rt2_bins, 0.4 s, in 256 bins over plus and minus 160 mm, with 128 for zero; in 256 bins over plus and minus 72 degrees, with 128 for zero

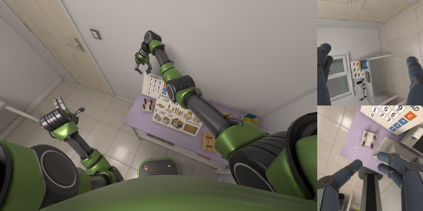R 723 55 447, 0 0 -100, 15 -99 0, 26, tips 0 -22 146, 12 21 147, -12 21 147. L 446 489 463, 72 53 -44, -36 -26 -90, 126, tips 0 75 145, 12 -74 147, -12 -74 147. Base. Head -4 61. Camera 101 -2 1068, 48 -4 -87, -7 -100 0

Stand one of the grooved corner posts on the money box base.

0 128 128 121 128 128 128 203 128 128 128 128 128 128 128 128 128 128 127 121 128 128 128 0 128 128 128 128 128 128 128 128 128 128 128 128 128 128
